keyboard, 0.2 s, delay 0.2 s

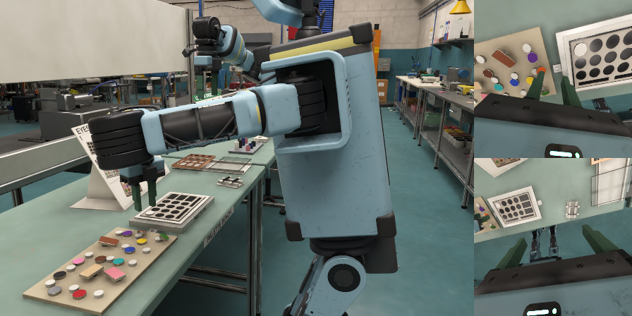R -98 111 1243, 0 100 0, 31 0 95, 110. L -250 380 927, 0 100 0, 68 0 73, 34. Base. Camera 467, 0 26 97, 100 0 0

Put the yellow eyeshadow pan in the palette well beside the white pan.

L> d2 f17 s23 e7
